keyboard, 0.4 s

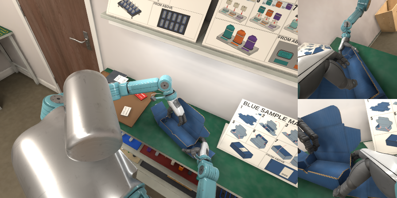R 259 890 466, -49 62 61, 77 -1 64, 96, tips 15 -10 122, 21 107 120, 5 105 125. L 167 807 564, 1 100 0, -72 0 69, 52, tips 15 -14 124, 21 -81 125, 4 -81 125. Base. Camera 1741, 3 75 66, 100 -3 0

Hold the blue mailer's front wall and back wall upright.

R> w1 x10 thumb -1 0 0 index 0 2 0 middle 0 -1 -1 L> a42 r31 w44 q30 x14 thumb 0 -3 0 index 0 1 0
